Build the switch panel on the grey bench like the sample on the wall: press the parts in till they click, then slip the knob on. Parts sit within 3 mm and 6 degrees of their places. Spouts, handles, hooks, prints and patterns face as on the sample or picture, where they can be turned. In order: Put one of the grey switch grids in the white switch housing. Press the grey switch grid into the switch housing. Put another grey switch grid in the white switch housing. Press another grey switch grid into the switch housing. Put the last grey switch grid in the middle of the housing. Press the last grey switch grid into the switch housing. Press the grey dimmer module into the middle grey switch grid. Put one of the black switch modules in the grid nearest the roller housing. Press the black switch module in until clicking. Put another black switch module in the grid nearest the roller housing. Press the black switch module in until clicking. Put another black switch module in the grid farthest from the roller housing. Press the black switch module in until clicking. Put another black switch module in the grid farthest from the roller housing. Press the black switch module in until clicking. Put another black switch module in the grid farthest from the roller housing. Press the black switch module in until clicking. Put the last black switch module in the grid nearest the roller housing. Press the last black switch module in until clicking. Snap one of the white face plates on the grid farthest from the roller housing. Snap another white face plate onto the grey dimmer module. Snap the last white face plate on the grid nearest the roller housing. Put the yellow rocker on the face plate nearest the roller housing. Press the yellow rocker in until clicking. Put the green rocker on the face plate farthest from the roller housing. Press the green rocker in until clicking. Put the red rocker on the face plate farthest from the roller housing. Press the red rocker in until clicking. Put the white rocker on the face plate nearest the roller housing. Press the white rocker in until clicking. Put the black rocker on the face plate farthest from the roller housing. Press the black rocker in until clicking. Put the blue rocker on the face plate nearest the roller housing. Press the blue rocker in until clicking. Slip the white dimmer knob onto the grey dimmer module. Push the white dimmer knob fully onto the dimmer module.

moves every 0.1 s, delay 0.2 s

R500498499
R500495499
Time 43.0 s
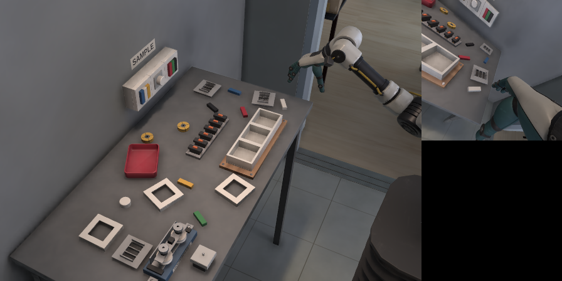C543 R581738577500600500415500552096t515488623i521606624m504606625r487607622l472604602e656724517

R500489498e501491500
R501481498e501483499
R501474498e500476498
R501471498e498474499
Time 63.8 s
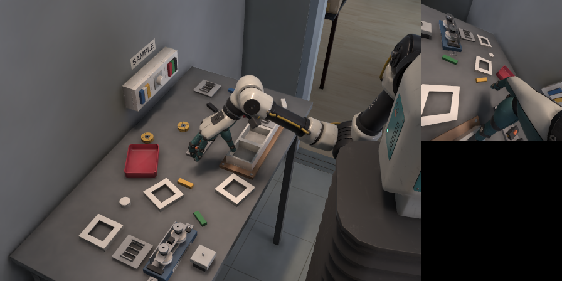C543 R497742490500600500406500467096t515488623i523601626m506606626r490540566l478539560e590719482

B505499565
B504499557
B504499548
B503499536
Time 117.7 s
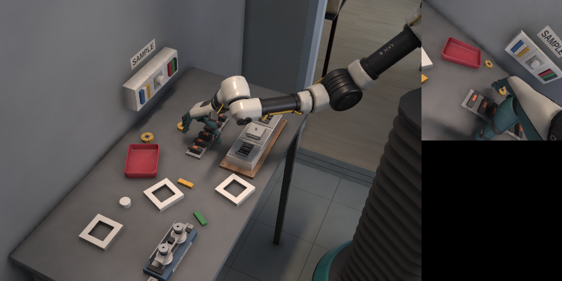C543 R492747521501600500411501545096t515488623i524606624m507606625r490540566l479539560e594701520

hold
hold
hold
hold
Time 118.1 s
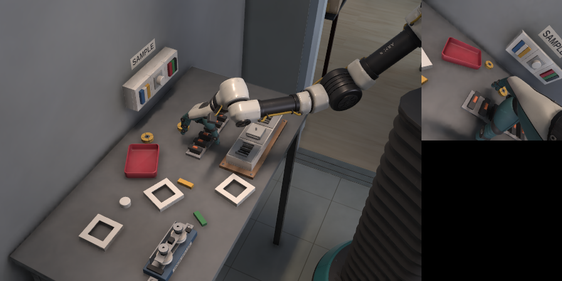C543 R492747521500600500411500545096t515488623i524606624m507606625r490540566l479539560e594701520

R502497500
hold
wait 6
Ri498500500m499488500
Ri495500500m498462491
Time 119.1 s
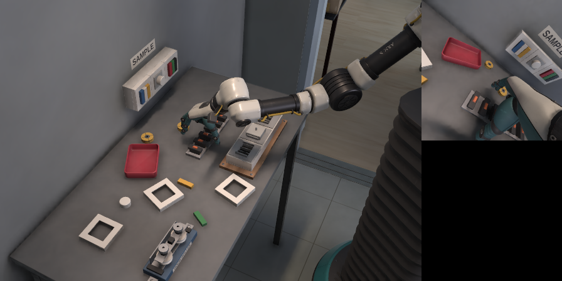C543 R492747521500600500411500545096t515488623i524606624m507606625r490540566l479539560e594701520

Ri493500499m499444468
Ri494500499m500455454
Rm502479461
Ri499500500
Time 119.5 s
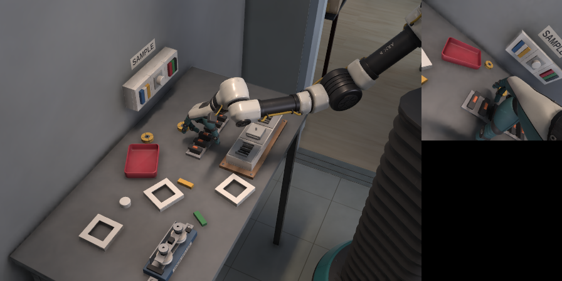C543 R492747521500600500411500545077t515488623i517605624m505555604r490540566l479539560e594701520

hold
hold
hold
hold
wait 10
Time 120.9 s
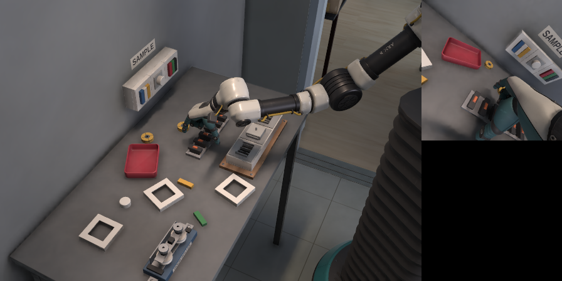C543 R492747521500600500411500545072t515488623i515605624m506544575r490540566l479539560e594701520

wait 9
R501504500t500508502i500492502
R500509500t500518502i500482502
R501511499
R501509499t500512500i500489500
R502505500t500511500i500489500
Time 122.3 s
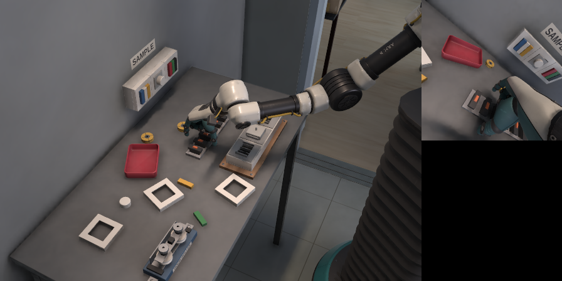C543 R491750521500600500411500545053t515500625i515592626m506544575r490540566l479539560e594701520

Rt500512500i500489500
Rt500511500i500489500
R501498500t500509500i500488500
Rt500509500i500494500
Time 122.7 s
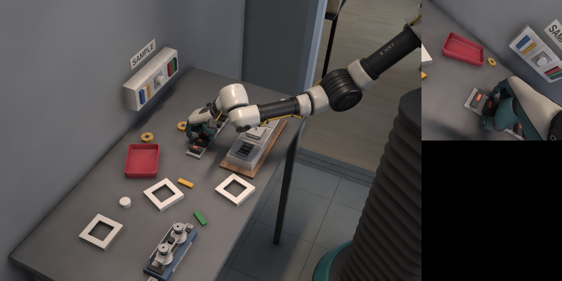C543 R491752521500600500411500545029t515516625i516577626m506544575r490540566l479539560e594701519

Rt500501499i500497499
Rt501506498i501492498m500500497r500500498l500501498
Rt501511498i501486497r500500497l501500497
Rt501513498m500500497r500500497l501500497
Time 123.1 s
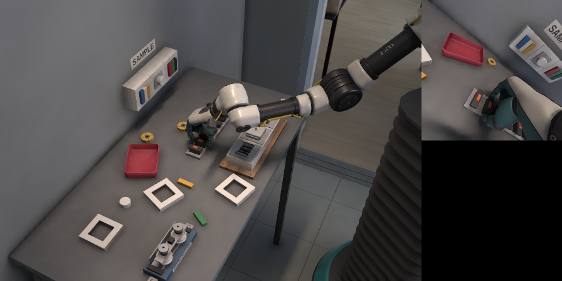C543 R491752521500600500411500545027t515517625i515574626m506544574r490540566l479539560e594701519

Rt501516497i501485497m500500497r500500497l501500497
Rm500500497r500500497
Rm500500497r500500497l500500498
Ri502485497m500500497r500500497l500500498
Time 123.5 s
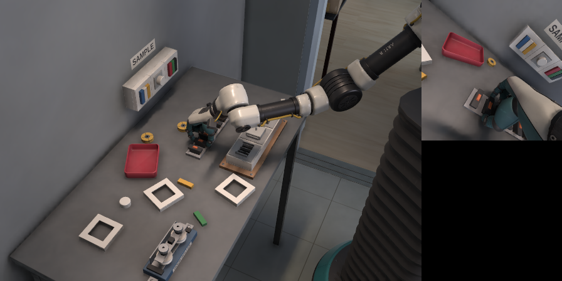C543 R491752521500600500411500545025t515518624i515573625m507544569r490540561l479539555e594701519

hold
Rm500500497r500501498l500501498
R502493499
R503485499t500514498m500500497r499501498
R509477495
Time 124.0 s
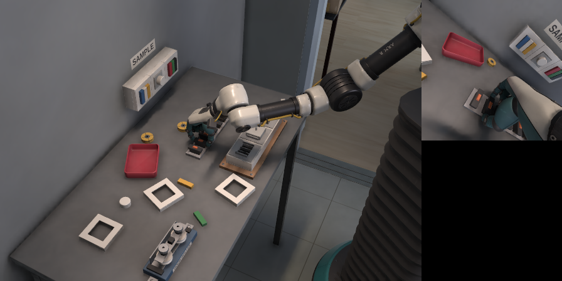C543 R491752521500600500411500545025t515518624i515573625m507544566r491540558l479540553e594701519

R520471489m500501498r500501499l500501499
R530470482
R537474479
R541479476t501515497r499502499
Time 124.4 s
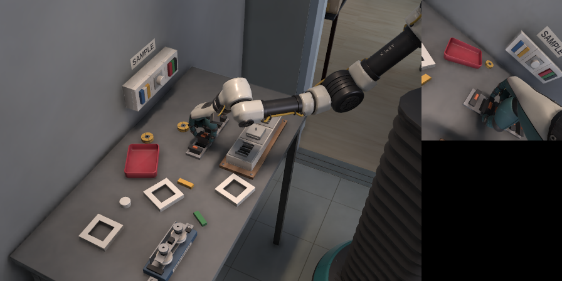C543 R495745519500600500411500545026t514518624i515573625m507544563r490541557l478541552e597704520

R543484475
R542489475
R539494477
R532500481
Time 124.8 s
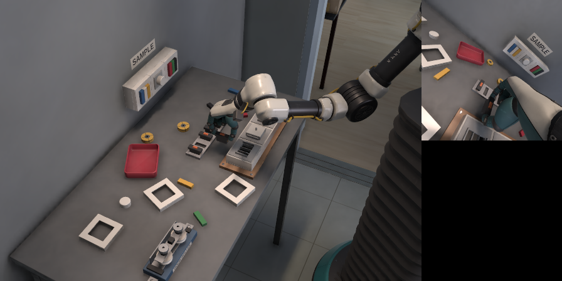C543 R513736509500600500411500545026t514518624i515573625m507545562r490543556l478541551e611713516

R521505488
R510506494
hold
hold
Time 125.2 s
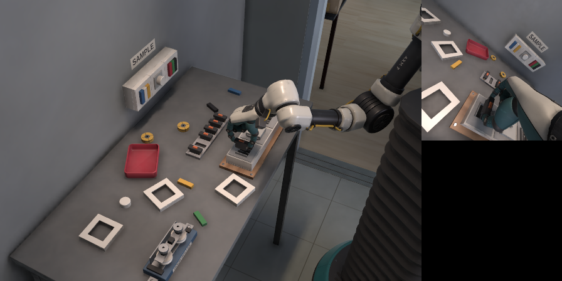C543 R524737502500600500411500545026t515518624i515573625m507545562r490543556l478541551e618716512

hold
R502498499
hold
hold
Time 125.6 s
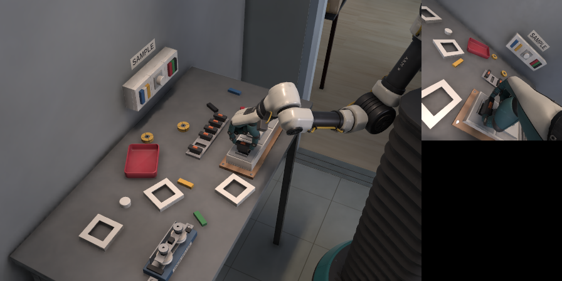C543 R524737502500600500411500545026t515518624i515573625m507545562r490543556l478541551e618716512

hold
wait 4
R501499500
R501502500
R501504499
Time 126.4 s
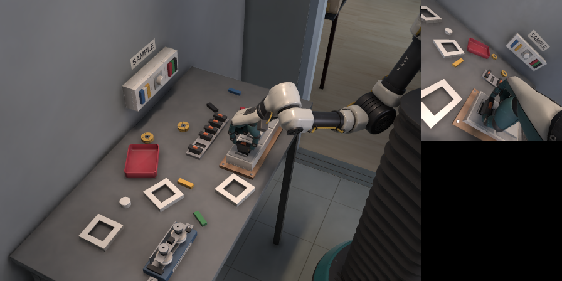C543 R524737502500600500411500545026t515518624i515573625m507545562r490543556l478541551e619716512

R501505499
R500504499
R501504500
R501504500
